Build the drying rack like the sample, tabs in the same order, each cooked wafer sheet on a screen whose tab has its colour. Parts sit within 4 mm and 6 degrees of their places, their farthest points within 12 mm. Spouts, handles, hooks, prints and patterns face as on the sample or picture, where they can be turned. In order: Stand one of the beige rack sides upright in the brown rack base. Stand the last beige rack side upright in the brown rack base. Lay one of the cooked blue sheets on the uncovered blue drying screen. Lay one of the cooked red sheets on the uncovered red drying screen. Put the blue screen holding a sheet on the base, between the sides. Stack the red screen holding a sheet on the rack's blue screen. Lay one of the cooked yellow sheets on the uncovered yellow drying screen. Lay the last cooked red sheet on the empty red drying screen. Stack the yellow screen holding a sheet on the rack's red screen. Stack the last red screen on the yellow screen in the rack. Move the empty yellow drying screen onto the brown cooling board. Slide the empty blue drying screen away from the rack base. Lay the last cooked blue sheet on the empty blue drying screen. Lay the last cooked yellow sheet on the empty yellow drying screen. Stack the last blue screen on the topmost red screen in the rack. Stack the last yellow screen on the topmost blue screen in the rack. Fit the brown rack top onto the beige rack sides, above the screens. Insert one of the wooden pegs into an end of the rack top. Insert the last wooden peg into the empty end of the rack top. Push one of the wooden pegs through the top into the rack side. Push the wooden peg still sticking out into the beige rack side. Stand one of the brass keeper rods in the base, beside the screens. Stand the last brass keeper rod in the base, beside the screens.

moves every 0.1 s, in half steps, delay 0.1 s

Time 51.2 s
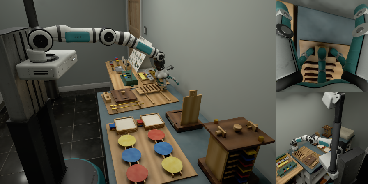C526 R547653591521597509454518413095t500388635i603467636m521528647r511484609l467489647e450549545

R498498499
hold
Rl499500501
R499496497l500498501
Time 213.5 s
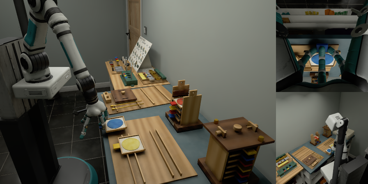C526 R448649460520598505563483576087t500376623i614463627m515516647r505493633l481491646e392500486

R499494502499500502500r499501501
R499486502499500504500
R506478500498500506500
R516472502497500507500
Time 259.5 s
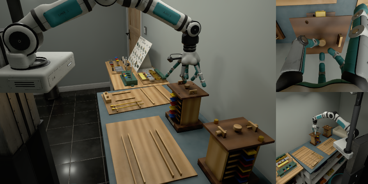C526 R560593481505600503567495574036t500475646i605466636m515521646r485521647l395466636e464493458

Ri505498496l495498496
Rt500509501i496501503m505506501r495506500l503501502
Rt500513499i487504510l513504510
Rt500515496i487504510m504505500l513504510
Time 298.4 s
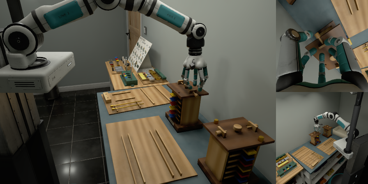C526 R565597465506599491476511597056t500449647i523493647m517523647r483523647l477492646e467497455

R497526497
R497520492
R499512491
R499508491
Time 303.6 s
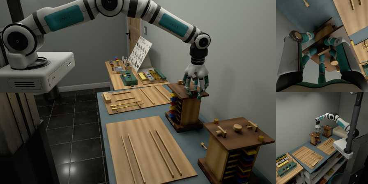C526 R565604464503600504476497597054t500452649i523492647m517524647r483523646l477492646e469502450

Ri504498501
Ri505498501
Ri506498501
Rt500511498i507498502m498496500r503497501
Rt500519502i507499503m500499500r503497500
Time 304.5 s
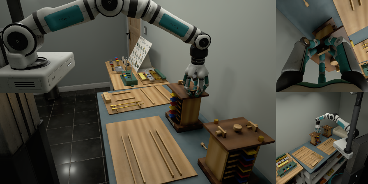C526 R565604463502600504475497597030t500481647i524493647m515521647r486520646l477492646e470502450

Rt500523488i503500502
Ri504499500
Rt500516489i504498499
Rt500519487i505495499m501498499r500498500
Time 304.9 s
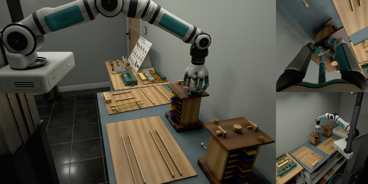C526 R565604463502600504475497597018t500501640i523495647m514521647r486521647l477492646e470502450

Rt500523481i505493499m501496498r499496500
Rt500525474i503493500m501493498r499493500
Rt500522476i500496501m502488497r499488498
Rt500516483i497502501m502483496r499483496
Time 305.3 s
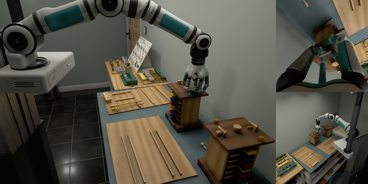C526 R565604463502600505475496597029t500508637i527488646m514526648r486526649l477492646e470502450

Rt500497504i496506501m505482494r494484494
Rt500475513i494510500m506482493r490486495
Rt500483506i494512500m507484494r488490496
Rt500482505i496511500m505489495r491495496
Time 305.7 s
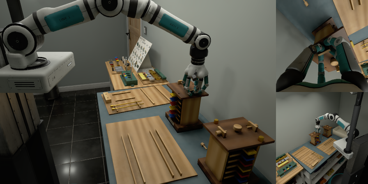C526 R565604464502600505475496597023t500494646i521493646m519516645r479516646l477492646e470502450

Rt500482503i501508501m501499498r500505498
Rt500482502i505504501m497506500r507509500
Rt500482501i509500500m491511502r509508503
Rt500479500i509496499m489513503
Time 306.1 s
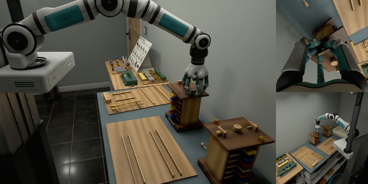C526 R565604464502600504475496597037t500478648i519498647m521518644r477519644l477492646e470502450

Rt500470502i508491499m493508503
Rt500469501i509487500m501499501
Rt500480501i505489501m507494501
Ri499499502m512491500
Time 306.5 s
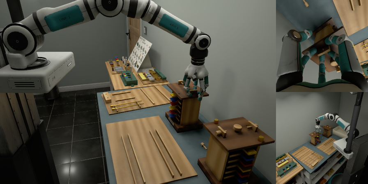C526 R565604464502600504475496597062t500441650i528488645m512527647r483523646l477492646e470502450

Ri494506502m513490500
R497500497494500498500i493511501m512492499
R497498503475502493500i494514501m499501499
R495496507465502491500i494514500m489507499
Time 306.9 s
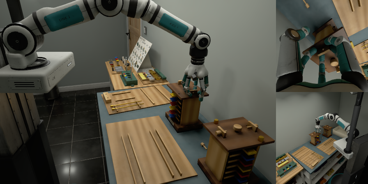C526 R565604463503600503475498597066t500437650i524491647m526517647r483523646l477492646e469502450

R498496506475500493500i497505500m487509499
Ri498497498m487510499
Ri503489499m491507500r501500501
R497498497i505484499m500501501r500500501
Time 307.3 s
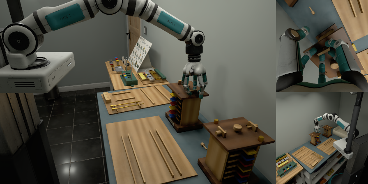C526 R565603464507599486476515596064t500437650i521497647m512526645r484523646l477492646e468501455

Ri504492499m506496501
Ri501501499m513491502r498500501
Ri499506500m514491502r498501501
R497498497m514492501
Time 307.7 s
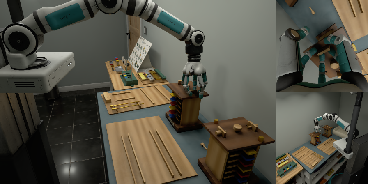C526 R565603464507599486476515596063t500437650i525489646m518521646r483523647l477492646e468500455

Rm509497501r498502500
Ri499501500m501503501r500500499
R499500497m489511501r501500499
Rm488511499
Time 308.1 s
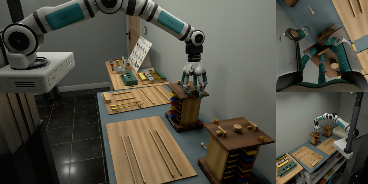C526 R565603464507599486476515596066t500437650i523492647m526517647r482523647l477492646e468500455

Ri500501500m488511498
Rm488510497
Rm491507499
Rm500499501r500500501
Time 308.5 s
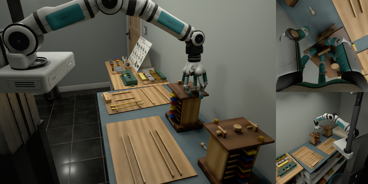C526 R565603464507599486476515596065t500437650i523492647m512528645r483523646l477492646e468501455

Rm507494502
Rm512489503
Rm512489502r499500501
Rm513490501
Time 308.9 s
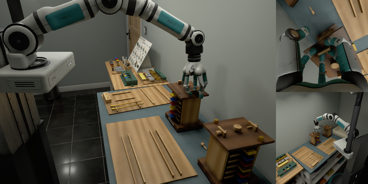C526 R565603464507599486476515596064t500437650i523493647m514525646r484523647l477492646e468500456

Rm511493501r500500499
Rm506499501r500500499
Rt500502500m499506500
Rt500534498m494507500r503497500
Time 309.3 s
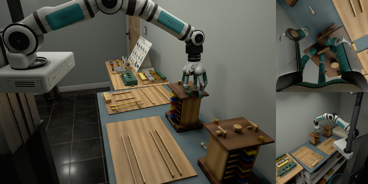C526 R565603464507599486476515596064t500437650i523493647m524516647r483523646l477492646e468500456

Rt500524502m493506499
Rt500528498m489501500r502497500
Rt500527495m486499500
Rt500529492m486498500
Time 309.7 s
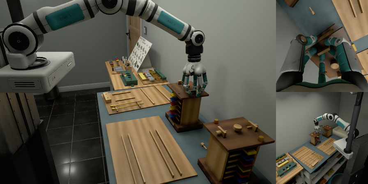C526 R565603464507599486476515596042t500464651i523493647m517521646r485520647l477492646e468500455

Rt500527490m490498499
R497498497t500524488m499498500
Rm507499500
Rt500517489m514500500
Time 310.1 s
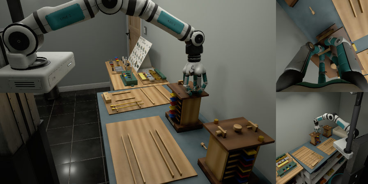C526 R565603464507599486476515596015t500498641i523493647m504519646r485520647l477492646e468500455

Rt500521486m519499499
Rt500522484m519499498r500497500
Rt500524481m517497498r500494499
Rt500525473m510492498r500489498
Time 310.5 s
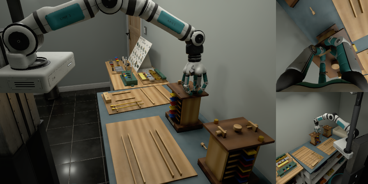C526 R565603463507599486476515596027t500504641i523493647m522524646r486524648l477492646e468500455

Rt500513489m499494500r496489497
Rt500485505m490501502r493485495
Rt500482506m489504502r492484495
Rt500482506m485507501r492484494
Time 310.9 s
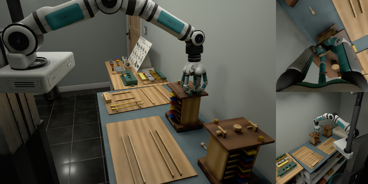C526 R565603463507599487476515596029t500505640i523493647m527518646r485525647l477492646e468500455

Rt500482504m485507500r497490495
Rt500482503m486509499r503497497
Rt500482502m492508500r510506501
Rt500473503m501505501r512511503
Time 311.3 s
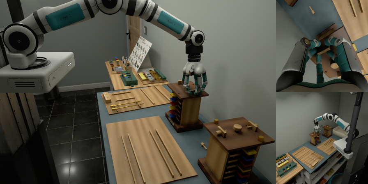C526 R565603464507599486476515596033t500481647i523493647m509525646r476514643l477492646e468500456

Rt500471503m514499502r511512504
Rm518498503r508510503
Rm519498502r499501501
Rm517496501r494496500
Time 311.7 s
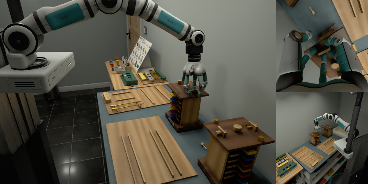C526 R565603464507599486476515596057t500449650i523493647m515526647r488527647l477492646e468500455

Rm513495500r487492498
R497502497502500501500m505496500r494495499
R496506494519500505500m493500500r500500499
R497508490535498509500m483504500
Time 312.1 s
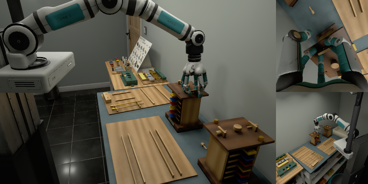C526 R565603464506599488476513596062t500446650i523493647m528518646r480521646l477492646e468500455

R500504489528498504500m482503500r503502500
R501502496513500501500m483504499
Ri500498501m486504498
Ri500498501m498503500
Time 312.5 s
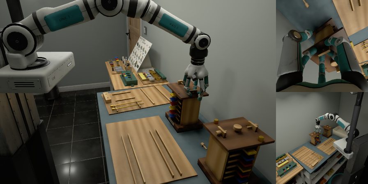C526 R565604463502600504475497597055t500446650i523493646m508523646r483523646l477492646e469502450

R498500499498500499500i501498502m508500501
R498496499491500496500m512498501
R497488501481500495500
R495478502477500493500i502498501m504499500
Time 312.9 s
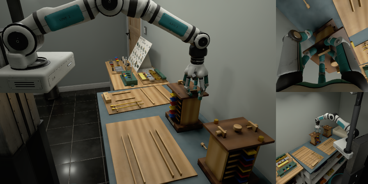C526 R565604464504600499476502597057t500446650i523492647m514523646r483523646l477492646e469502451

R497466503477500493500t500501499i501500500
R496460500484500496500t500502498i500501499m501500500
R497460497t500502497
R497474497i499501499
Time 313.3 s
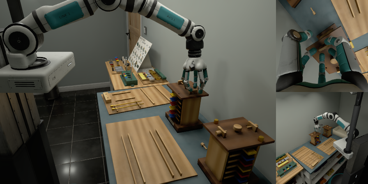C526 R565597464507599486476516596057t500448649i524492647m516523646r483523646l477492646e467498455

hold
R498496499
hold
Rt500512500i498501500m494492501r497505501l502501500
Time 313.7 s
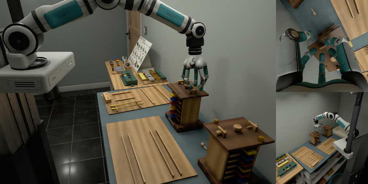C526 R565595464507599485476516596056t500448647i523492647m516523646r483523646l477492646e466496455

Rt500517499m493489498r497505500
Rt500515500m488483490
Rt500507500m488483489
Rm489484487r499501500
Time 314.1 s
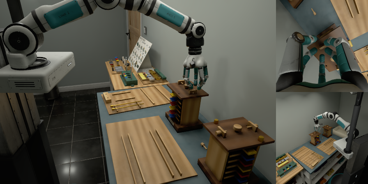C526 R565595464507599486476516596038t500464647i521493647m507510642r480527646l479493646e466496455

Rm490486486
Rm490487485
Rm491488484
Rm492489483
